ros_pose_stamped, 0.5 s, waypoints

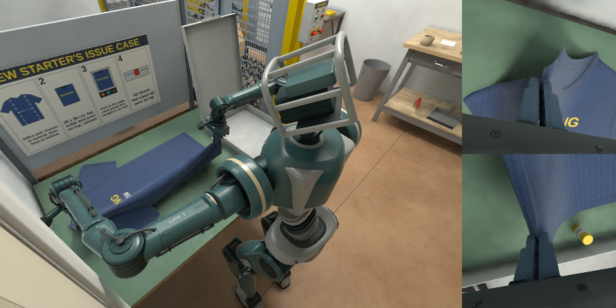R 459 26 146, 12 1 -99, 98 14 12, 3. L 372 640 146, 10 15 -98, 99 12 12, 4. Base. Camera -257 502 907, 56 -44 -70, -61 -79 2
right_pose: {position: {x: 0.4587, y: 0.0257, z: 0.1456}, orientation: {x: 0.655, y: 0.753, z: 0.043, w: 0.045}}
right_gripper: {position: 0.0032}
left_pose: {position: {x: 0.3719, y: 0.6398, z: 0.1457}, orientation: {x: -0.656, y: -0.750, z: -0.088, w: 0.011}}
left_gripper: {position: 0.0036}
base: {forward: 0.0000, left: 0.0000, turn_left: 0.000}

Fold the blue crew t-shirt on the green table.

right_pose: {position: {x: 0.4884, y: 0.0320, z: 0.1874}, orientation: {x: 0.655, y: 0.753, z: 0.045, w: 0.048}}
right_gripper: {position: 0.0000}
left_pose: {position: {x: 0.4031, y: 0.6459, z: 0.1886}, orientation: {x: -0.655, y: -0.750, z: -0.091, w: 0.010}}
left_gripper: {position: 0.0000}
base: {forward: -0.0001, left: 0.0000, turn_left: 0.000}
